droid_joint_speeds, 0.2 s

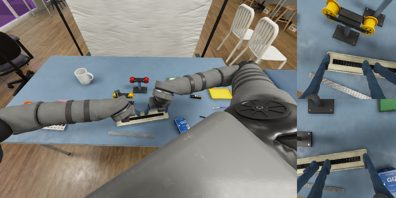R joints 51 64 -78 139 -164 105 63, 357 -254 46, 21 -4 -98, -35 -94 -3, 105. L joints 79 7 -106 111 -157 91 66, 414 -101 47, 34 -16 -93, -35 -94 3, 105. Camera 83 -38 637, 51 -30 -81, -51 -86 0

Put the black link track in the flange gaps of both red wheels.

[0.34, -0.02, -0.58, -0.09, 0.03, -0.34, 0.31, 0.15, 0.04, -0.07, -0.21, -0.09, 0.05, -0.24, 0.22, 0.15]
